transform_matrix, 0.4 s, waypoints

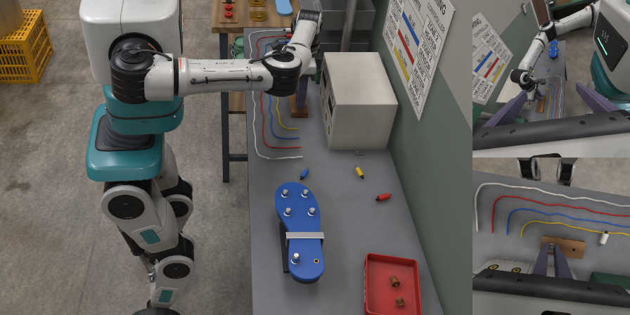R 475 62 38, 0 -1 -100, 7 100 -1, 14. L 318 175 362, 18 -73 -66, -98 -14 -11, 128. Base. Camera 185 -1132 956, 6 73 -69, 100 -8 0
right matrix: -0.997 0.073 -0.003 0.475 0.073 0.997 -0.005 0.062 0.002 -0.006 -1.000 0.038; gripper: 0.014
left matrix: 0.007 -0.984 0.180 0.318 -0.666 -0.138 -0.733 0.175 0.746 -0.115 -0.656 0.362; gripper: 0.128
base: 0.000 0.000 0.000

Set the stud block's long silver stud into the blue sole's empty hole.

right matrix: -0.996 0.087 0.000 0.459 0.087 0.996 -0.003 -0.069 0.000 -0.003 -1.000 0.089; gripper: 0.000
left matrix: 0.006 -0.984 0.180 0.318 -0.666 -0.138 -0.733 0.175 0.746 -0.115 -0.656 0.362
